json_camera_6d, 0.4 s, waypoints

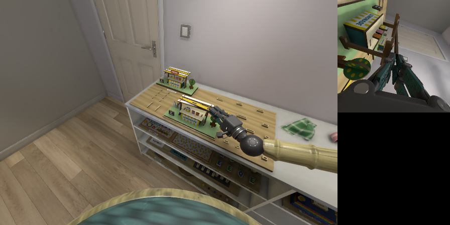R 240 -10 672, -43 -63 65, 0 -72 -70, 5. Base. Head 9 44. Camera 629, 0 -72 -69
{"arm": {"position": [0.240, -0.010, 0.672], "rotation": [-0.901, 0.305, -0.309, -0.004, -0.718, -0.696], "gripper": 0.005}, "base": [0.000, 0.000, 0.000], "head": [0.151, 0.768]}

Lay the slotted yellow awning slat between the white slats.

{"arm": {"position": [0.261, -0.034, 0.695], "rotation": [-0.803, 0.420, -0.423, -0.003, -0.713, -0.702], "gripper": 0.000}, "base": [0.000, 0.000, 0.000], "head": [0.153, 0.768]}
